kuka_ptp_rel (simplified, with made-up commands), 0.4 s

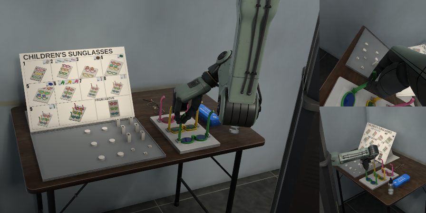R joints 76 -4 101 45 -105 -104, 294 -265 107, 18 -3 -98, 81 57 13, 0, tips 19 48 148, 22 65 149, 8 55 76, -13 51 68. Torso joints 725. Base. Camera 8 897 722, 27 -86 -43, -94 -33 6

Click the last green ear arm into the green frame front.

PTP_REL {A1 -0.01, A2 0.06, A3 -0.74, A4 -0.12, A5 0.55, A6 -0.45}
